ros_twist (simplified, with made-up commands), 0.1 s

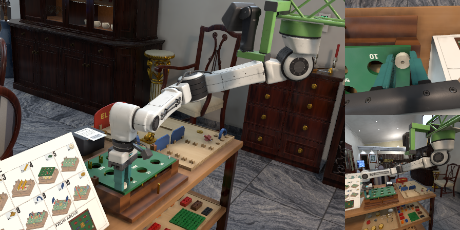R 643 559 101, 0 0 -100, -17 99 0, 29. Base. Camera -3 1368 720, 48 -80 -35, -84 -54 8

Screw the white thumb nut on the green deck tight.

twist: {linear: {x: 0.003, y: 0.002, z: 0.007}, angular: {x: 0.00, y: 0.00, z: 0.00}}
gripper: {position: 0.039}
cmd_vel: {linear: {x: 0.000, y: 0.000}, angular: {z: 0.00}}
